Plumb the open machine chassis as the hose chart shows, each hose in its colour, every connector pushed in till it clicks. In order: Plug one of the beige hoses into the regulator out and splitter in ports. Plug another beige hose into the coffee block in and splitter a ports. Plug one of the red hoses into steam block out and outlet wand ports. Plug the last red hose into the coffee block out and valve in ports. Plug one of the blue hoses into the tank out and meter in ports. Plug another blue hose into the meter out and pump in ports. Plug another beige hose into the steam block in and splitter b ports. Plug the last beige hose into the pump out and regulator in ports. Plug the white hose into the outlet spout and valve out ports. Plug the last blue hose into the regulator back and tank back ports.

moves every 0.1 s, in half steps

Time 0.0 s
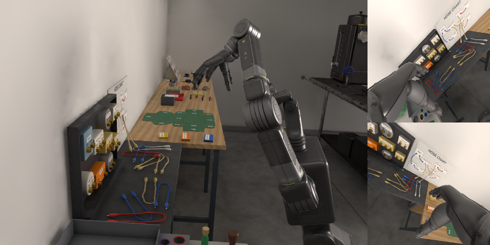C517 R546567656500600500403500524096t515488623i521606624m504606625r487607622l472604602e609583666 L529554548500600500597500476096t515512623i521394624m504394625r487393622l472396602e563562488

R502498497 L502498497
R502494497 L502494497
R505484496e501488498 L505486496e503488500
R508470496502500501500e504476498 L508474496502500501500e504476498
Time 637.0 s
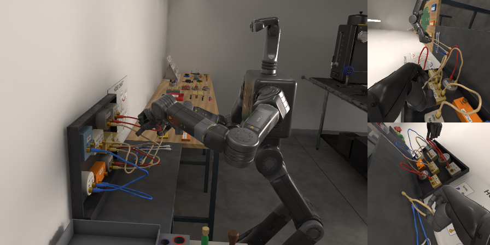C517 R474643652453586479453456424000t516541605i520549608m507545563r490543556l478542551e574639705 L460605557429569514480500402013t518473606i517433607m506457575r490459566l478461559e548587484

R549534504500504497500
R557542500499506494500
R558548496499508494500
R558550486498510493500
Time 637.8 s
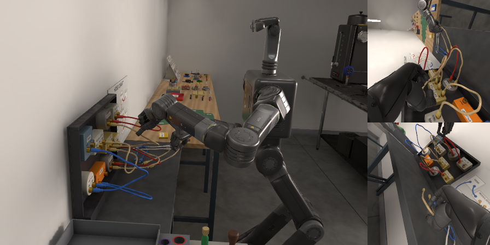C517 R496661645458589483440459431000t515541606i519549608m507545563r490543556l478542551e600645696 L461605557429569514480500402013t518473606i517433607m506457575r490459566l478461559e548587484

R536540445499510492500t503507497e541514438
R531536438498510493500e535514429
R525530439496508495500
R516524445498504496500
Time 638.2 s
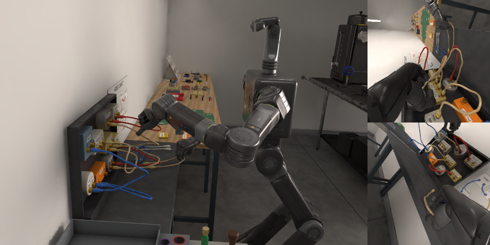C517 R502669633461591484434461436000t515540606i519549608m507545563r490543556l478542551e608647682 L461605557429569514480500402013t518473606i517433607m506457575r490459566l478461559e548587484

R509518454500502497500
R506512465
R505508474
R501504488
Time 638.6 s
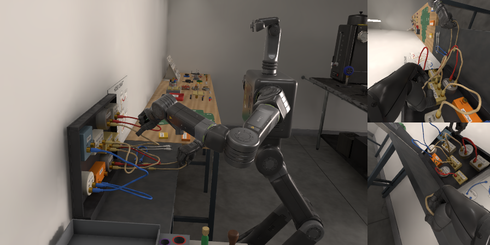C517 R504672625462591484433461437000t515541606i519549608m507545563r490543556l478542551e610648673 L461605557429569514480500402013t518473606i517433607m506457575r490459566l478461559e548587484

R500500497
hold
hold
hold
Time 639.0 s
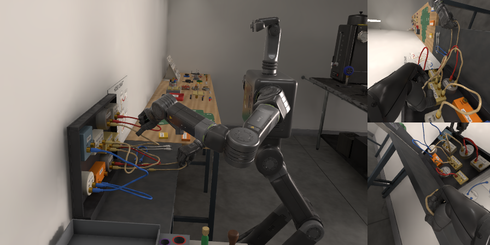C517 R504672624462591484433461437000t515541606i519549608m507545563r490543556l478542551e610648673 L461605557429569514480500402013t518473606i517433607m506457575r490459566l478461559e548587484

hold
hold
hold
hold
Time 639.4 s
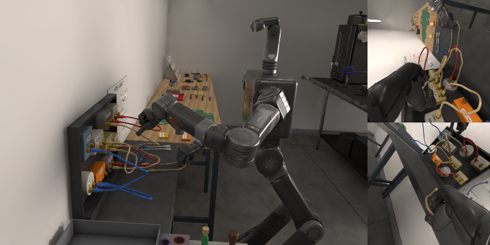C517 R504672624462591484433461437000t515541606i519549608m507545563r490543556l478542551e609648673 L461605557429569515480500402013t518473606i517433607m506457575r490459566l478461559e548587484

Rt503505498i502494496
Rt501496502i499506500m500499504r500499502l500500502
Rt500482504i497522502r500498507l501497505
Rt498476503i496529501m500499509r500498506l500499506
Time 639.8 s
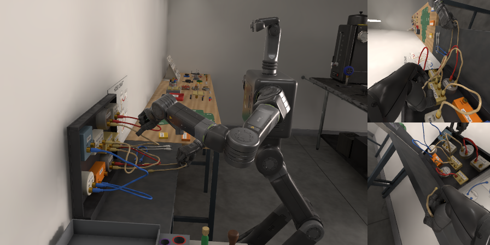C517 R504672624462591484433461437009t516530609i517563609m507544567r490541560l478540554e609648673 L461605557429569514480500402013t518473606i517433607m506457575r490459566l478461559e548587484

Rt499481501m500500505l500499503
Rt500489500m500500506r500500502l500500502
Rt501496499r500500502l500500502
Rr500500502
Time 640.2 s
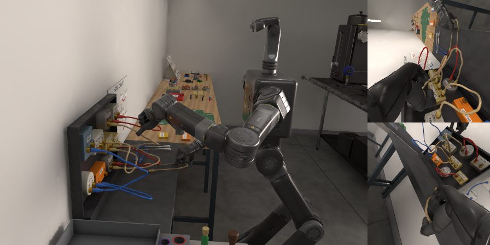C517 R504672624462591484433461437031t515515608i515579609m507543574r490541564l478540558e609648673 L461605557429569514480500402013t518473606i517433607m506457575r490459566l478461559e548587484

R499496502r500500502l501500502
R499486502e496500502
R499474502r500499501e494502501
R496462502502500501500r500499501l500499501e491502498
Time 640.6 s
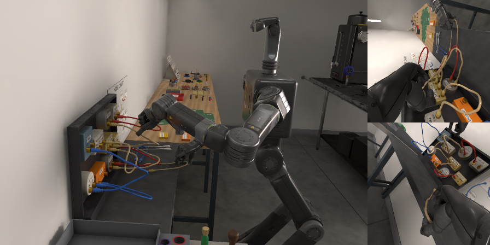C517 R504669624462591484433461437031t516515608i515579609m507543574r490540565l479540559e609649673 L461605557429569514480500402013t518473606i517433607m506457575r490459566l478461559e548587484

R494448501504498505500e486504495
R493430502505496506500e476506495
R492420504507494508500e467508498
R489418504508494509500e457508498
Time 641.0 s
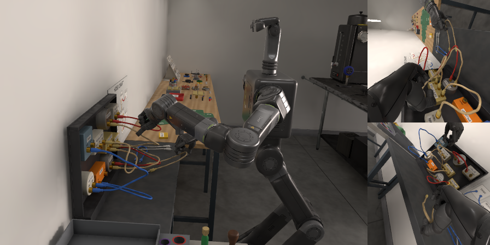C517 R502654625458590487437461433031t516515608i515579609m507543574r490540566l478539560e604650672 L461605557429569514480500402013t518473606i517433607m506457575r490459566l478461559e548587484

R488422503507496508500e452506497
R489436504504498505500
R492454504
hold
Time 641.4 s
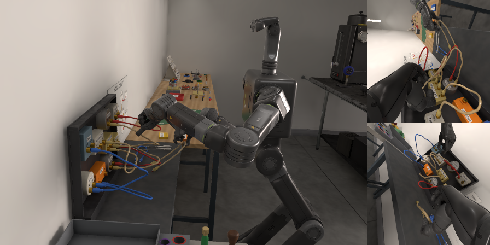C517 R500643625455589489439461431031t516515608i515579609m507543574r490540566l478539560e596651671 L461605557429569514480500402013t518473606i517433607m506457575r490459566l478461559e548587484

R499494502
hold
hold
R502520501501500498500
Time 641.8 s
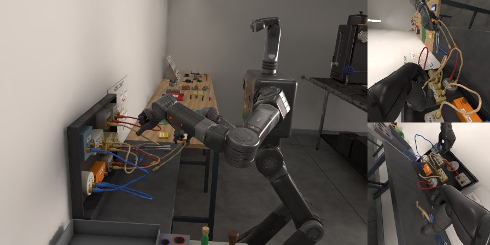C517 R500643625455589489439461431031t516515608i515579609m507543574r490540566l478539560e595651671 L461605557429569514480500402013t518473606i517433607m506457575r490459566l478461559e548587484

R503546502501500496500
R503576502500500490500e530498507
R503588502501502486500e522498507
R500588503501502486500e518498503
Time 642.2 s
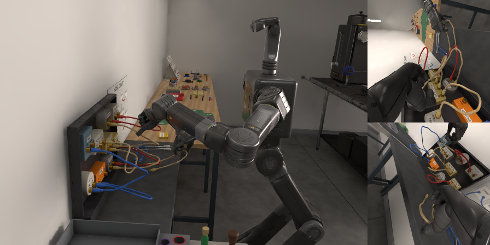C517 R501659625462592490436466431031t516515608i515579609m507543574r490540566l478539560e600650672 L461605557429569514480500402013t518473606i517433607m506457575r490459566l478461559e548587484

R499574502501502488500e510498500
R498554503500502493500e507498500
R499538502e506498502
R499520502
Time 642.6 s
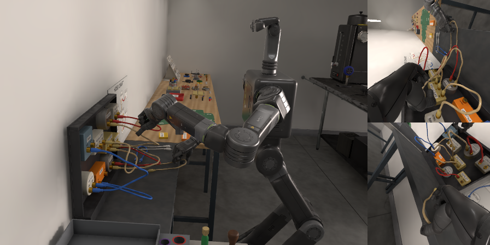C517 R501669625466594490434469432031t516515608i515579609m507543574r490540566l478539560e602650672 L461605557429569515480500402013t518473606i517433607m506457575r490459566l478461559e548587484

hold
Rt500499501
hold
hold
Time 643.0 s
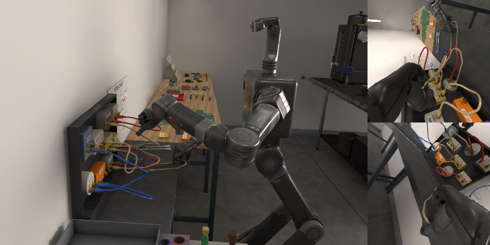C517 R501670625466594490434469432032t516514609i515579609m507543574r490540566l478539560e602650672 L461605557429569514480500402013t518473606i517433607m506457575r490459566l478461559e548587484

hold
Rt500500499
R499496502
hold
hold
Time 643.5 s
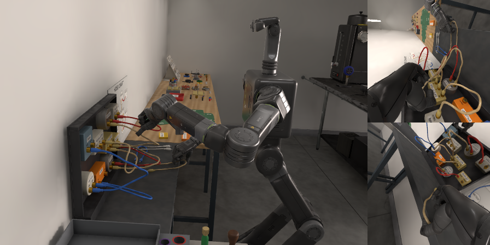C517 R501669625466594490434469432032t516514608i515579609m507543574r490540566l478539560e602650672 L461605557429569514480500402013t518473606i517433607m506457575r490459566l478461559e548587484

hold
R500500503t499494508i499505508
Rt499489515i500511516
Rt498487514i500512514
